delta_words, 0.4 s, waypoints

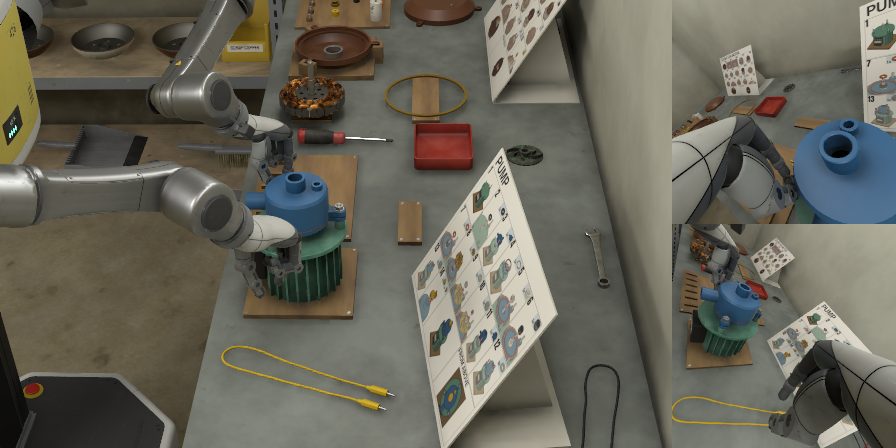R -140 1020 1252, 0 100 0, 75 0 66, 9, tips 16 32 134, 17 69 136, 7 47 81, -11 44 71. L -145 1073 1596, 9 99 -9, -68 -1 -74, 3, tips 16 -37 134, 17 -66 135, 7 -47 78, -11 -44 70. Base. Camera 1246, -2 59 81, 100 4 0

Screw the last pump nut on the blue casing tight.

R right 0 close 1t500500500i500500500m500500500r500500499 L right 1 up 1 tipaway 1 cw 5 close 3t503468486i506529486m500500495r500500494 B500500500
